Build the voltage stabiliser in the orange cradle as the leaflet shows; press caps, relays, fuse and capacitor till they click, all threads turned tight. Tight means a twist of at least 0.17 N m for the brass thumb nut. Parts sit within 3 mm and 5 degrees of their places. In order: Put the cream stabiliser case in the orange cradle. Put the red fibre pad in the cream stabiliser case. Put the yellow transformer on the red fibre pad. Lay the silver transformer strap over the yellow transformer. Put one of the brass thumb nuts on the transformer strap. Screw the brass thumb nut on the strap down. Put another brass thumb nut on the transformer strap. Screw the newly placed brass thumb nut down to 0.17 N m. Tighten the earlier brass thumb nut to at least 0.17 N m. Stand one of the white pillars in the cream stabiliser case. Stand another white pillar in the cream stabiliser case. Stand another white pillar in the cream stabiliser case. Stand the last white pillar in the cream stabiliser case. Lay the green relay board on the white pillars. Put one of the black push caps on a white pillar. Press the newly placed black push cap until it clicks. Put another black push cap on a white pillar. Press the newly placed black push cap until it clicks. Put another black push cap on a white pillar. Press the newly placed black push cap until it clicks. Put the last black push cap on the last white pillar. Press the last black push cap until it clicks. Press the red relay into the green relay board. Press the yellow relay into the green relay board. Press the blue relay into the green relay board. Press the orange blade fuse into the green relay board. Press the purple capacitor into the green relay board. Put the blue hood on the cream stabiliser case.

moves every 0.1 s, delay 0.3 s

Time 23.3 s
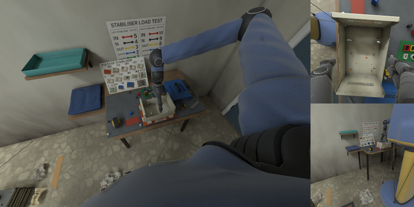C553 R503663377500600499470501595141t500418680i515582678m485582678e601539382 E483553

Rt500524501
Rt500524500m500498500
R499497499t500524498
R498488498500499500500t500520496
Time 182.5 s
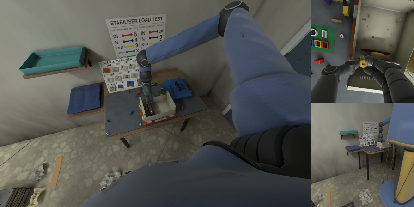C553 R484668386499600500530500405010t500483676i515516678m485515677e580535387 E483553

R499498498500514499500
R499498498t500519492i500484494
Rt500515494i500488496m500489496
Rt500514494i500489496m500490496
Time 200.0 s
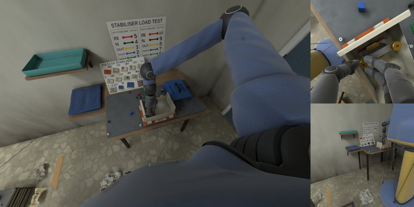C553 R491671360500600500537500593010t500483677i515513677m485517677e583539387 E483553

R500499498500516500500
R500498498500516500500e501501499
R500499498500517500500
R499499498500527500500
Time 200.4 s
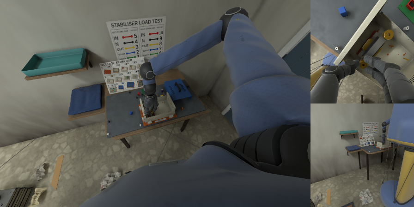C553 R491671360499600501564500577010t500483677i515513677m485517677e583540387 E483553

R499498499500540499500
R499498499500547499500e501507500
R499499498500550500500
R499498498500546500500e505505500
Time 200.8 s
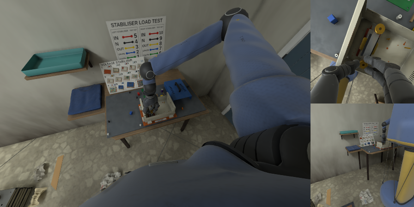C553 R491671360499600501584500555010t500483677i515513677m485517677e583541387 E483553

R499498498500533500500
R498499497500521500500
R498498497500517500500
R498498497500517500500
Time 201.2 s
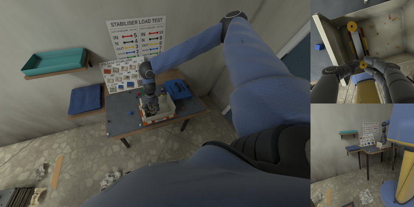C553 R491671361500600501599500489010t500483677i515513677m485517677e584544387 E483553

R498498497500517500500
R499499499500499500500
hold
R499498498
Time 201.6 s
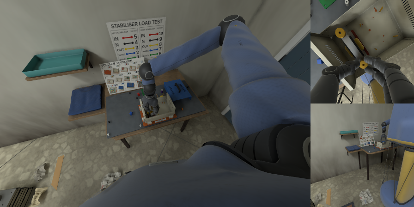C553 R491673361501600501592500461010t500483676i515513677m485517677e584546387 E483553

hold
hold
R498499498500506500500
R498499497500512501500
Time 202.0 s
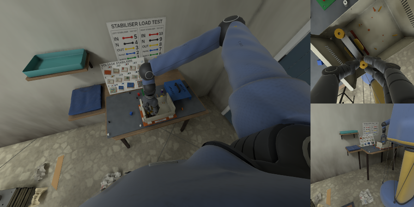C553 R491673361501600501592499462010t500483676i515513677m485517677e584547387 E483553

R498499497500514501500
R498499497500513500500
R498499497500508500500
hold
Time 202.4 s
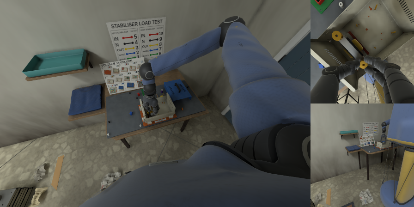C553 R491673361500600500588500452010t500483676i515513677m485517677e585547387 E483553

hold
R498499497500506500500
R498499498500512500500
R498499498500514500500
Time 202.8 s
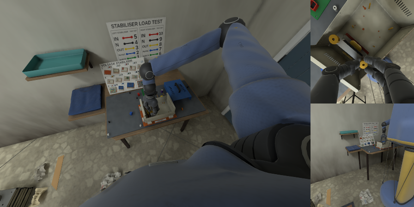C553 R491673361500600500583500444010t500483676i515513677m485517677e585548387 E483553

R498499497500513501500
R498499497500508501500e503498499
hold
R497499498500501500500
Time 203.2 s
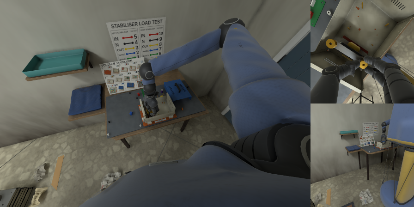C553 R491673361501600500573500431010t500483676i515513677m485517677e585549387 E483553

hold
R497498497500501500500
R497498498500506500500
R497499498500511500500
